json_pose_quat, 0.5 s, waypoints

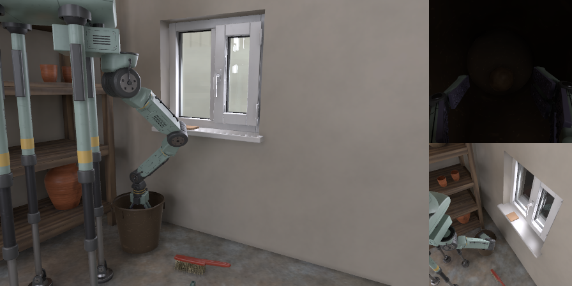R 300 404 171, 3 16 -99, 89 -45 -4, 90. Camera 236 -1192 873, 28 94 -18, 96 -28 2
{"arm": {"position": [0.300, 0.404, 0.171], "rotation": [0.059, -0.851, -0.519, -0.055], "gripper": 0.090}}

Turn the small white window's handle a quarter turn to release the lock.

{"arm": {"position": [0.319, 0.404, 0.364], "rotation": [0.079, -0.850, -0.513, -0.093]}}
